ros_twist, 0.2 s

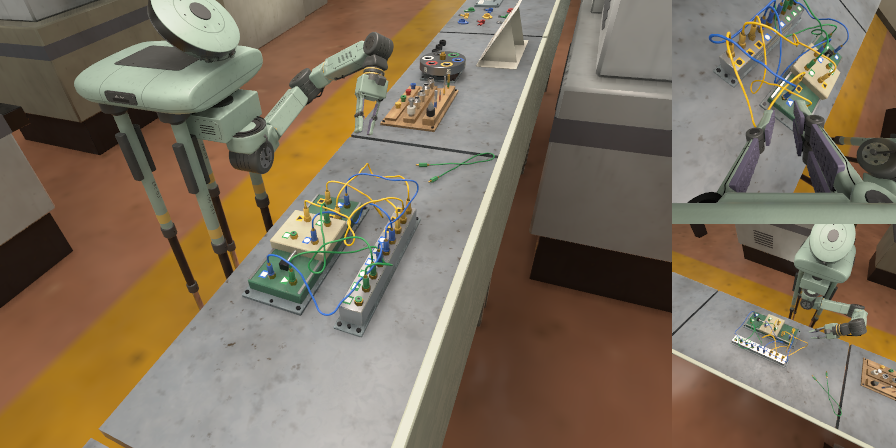R 574 122 246, 5 -66 -75, -77 -51 39, 24. Base. Camera 1080 -1011 893, -38 68 -63, 90 43 -9

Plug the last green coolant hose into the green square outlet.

twist: {linear: {x: 0.055, y: 0.047, z: -0.045}, angular: {x: 0.01, y: 0.52, z: 0.49}}
gripper: {position: 0.024}
cmd_vel: {linear: {x: 0.000, y: 0.000}, angular: {z: 0.00}}
